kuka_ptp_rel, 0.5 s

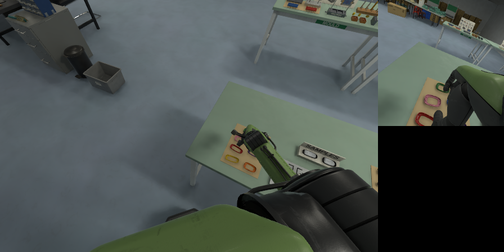R joints -14 31 99 -57 72, 418 -392 130, 17 11 -98, 61 -79 1, 28, tips 16 17 107, 16 77 107, 6 44 74, -10 40 66. Torso joints 900. Base. Camera 117 -21 859, 52 -16 -84, -29 -96 0

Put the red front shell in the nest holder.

PTP_REL {A1 -0.08, A2 0.39, A3 0.54, A4 -0.48, A5 0.30}
GRIP(28.9)
SET_torso({t1 -18.4})
